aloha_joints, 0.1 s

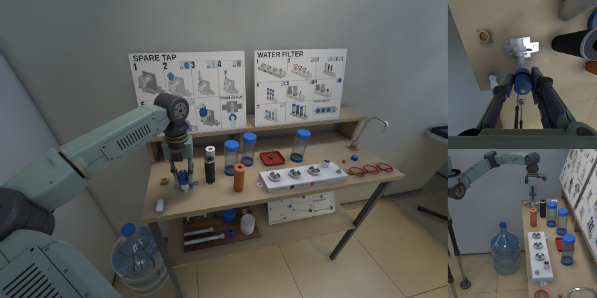R joints -53 103 78 102 75 99 -43, 712 2 96, 0 0 -100, -14 -99 0, 33. Torso joints 570. Base. Camera 242 -22 518, 80 -20 -57, -25 -97 0
[-0.923, 1.796, 1.359, 1.777, 1.306, 1.726, -0.757, 0.27, 0.570, 0.000, 0.000, 0.000]

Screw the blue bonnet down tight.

[-0.922, 1.797, 1.358, 1.778, 1.305, 1.725, -0.245, 0.01, 0.570, 0.000, 0.000, 0.000]
